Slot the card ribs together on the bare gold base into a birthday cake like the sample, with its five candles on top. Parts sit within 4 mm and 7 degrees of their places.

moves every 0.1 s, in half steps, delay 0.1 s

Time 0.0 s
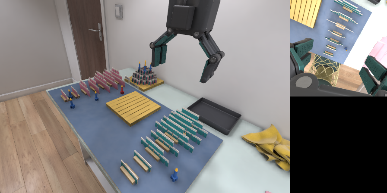C532 R522530328501600500579500438112e493421224

hold
B500500505
B500500516
B500500532
R497500503 B500500546
R495500503 B500500558
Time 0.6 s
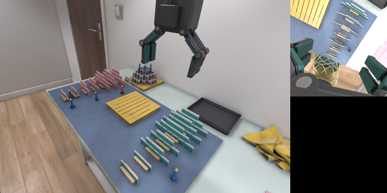C532 R514530335500600501583500444112e492421228

B500500565
R498500502 B500500568
B500500568
B500500563
B500500554
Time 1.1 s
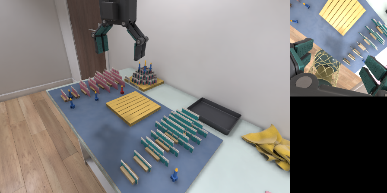C532 R476530357501600500595500468112e483421249

B500500542
R502498498 B500500527
hold
R505500497
hold
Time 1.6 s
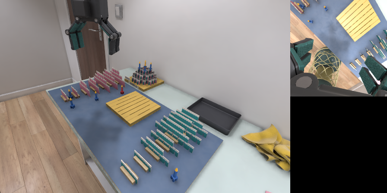C532 R463530362501600501597500476112e480421255

hold
hold
R495500513500494500500
R493500529500488500460
R488500555500478500460
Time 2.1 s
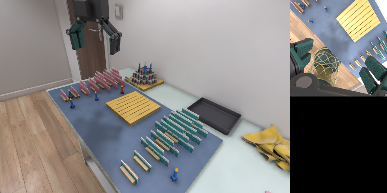C532 R463530364500600501598500479112e481421256

R481502574500470500460
R478502585500464500460
R478502589500462500460
R478506589500462500464
R478516589502464500500
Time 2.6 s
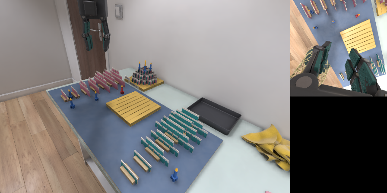C532 R458530385501600500599500510034e484429274

R476536587502464502500
R476558585502464502500
R480574579502466500500
R481580574502470500500
R480582571502470500500
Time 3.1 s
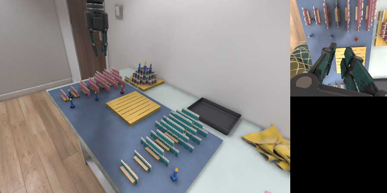C532 R452544408500600499590500543022e485446298

R481582574502470500500
R481582574502468500500
R482578568502470500500
R486560552502478500500
R490538535502486498500
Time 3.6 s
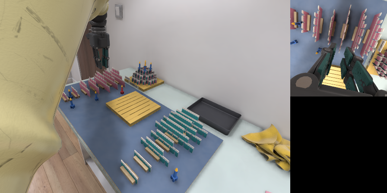C532 R447566428500600499575501566022e483468319

R494516515504492499500
R497504503
hold
hold
R497516505
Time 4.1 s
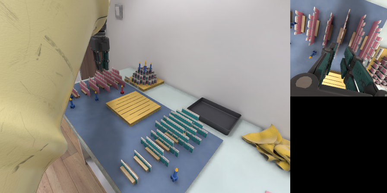C532 R446569431500600500571500570022e481474323

R494534509
R496548507e504528517
R500550502
R500538498
R498522498
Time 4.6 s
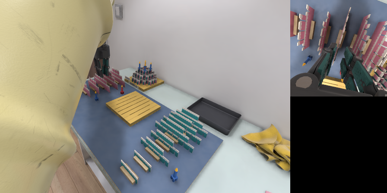C532 R445580432500600500571500570022e481479326

R498508500
hold
R500498500500500500478
hold
hold
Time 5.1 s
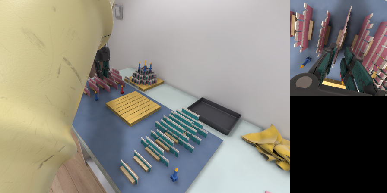C532 R445582432500600500571500570015e481480326

hold
R500498500
R500486500
R500468500
R500436500
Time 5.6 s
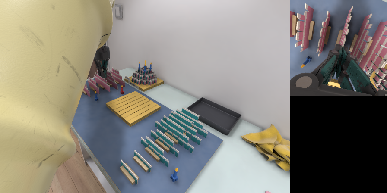C532 R445580432500600500571500570001e481480326

R498410500
R498402500
R500414500
R502452500
R500486500
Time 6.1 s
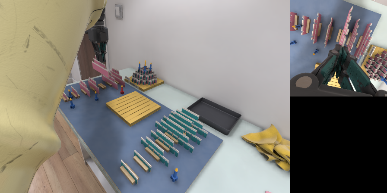C532 R445557432500600501571499570001e480471321

hold
hold
R503490495500506500500
R509480490500512500500
R517482479500520500500
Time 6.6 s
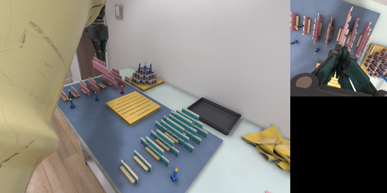C532 R445556432500600500574500568001e480470320

R523492472500528500500
R528498469500532500500
R528498467500534500500
R528498465500536500500
R528498465500536500500e513468472
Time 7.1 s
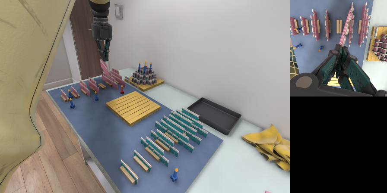C532 R452554424500600501590500544001e483462314

R528498465500536500500
R528500465500536500500
R528498465500536500500
R528498465500536500500
R528498465500536500500
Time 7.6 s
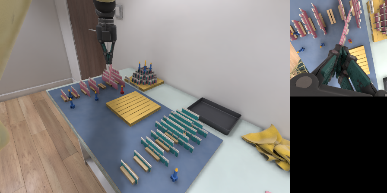C532 R460554414500600502599500511001e484453305

R528500465498534500500
R528500467498534500500
R528498467500536500500
R526498465500536498500
R528498465500536498500
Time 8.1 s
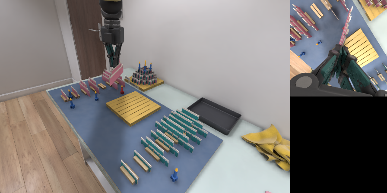C532 R469554405500600502597500476001e483445298

R528502467500534500500
R530506468500534500500
R528524465500536498500
R526544465500536498500
R526564467498534500500
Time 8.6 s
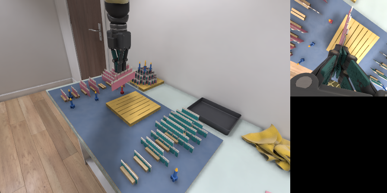C532 R477558396501600502584500445001e479440291

R525574471500530500500
R519560478500522498500
R509534486500514498500
R502512492
R500504498500502500500
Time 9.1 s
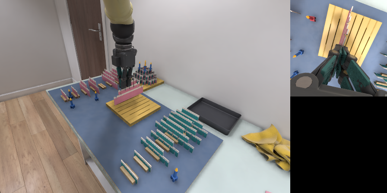C532 R482572390502600502570500428001e476442294

hold
hold
hold
hold
R502512498
R504526499
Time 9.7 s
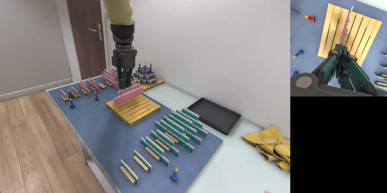C532 R482573390502600502570500428001e476442294

R504524499e510510510
R500512498
R498504498
R497504497
R498508500498500502500
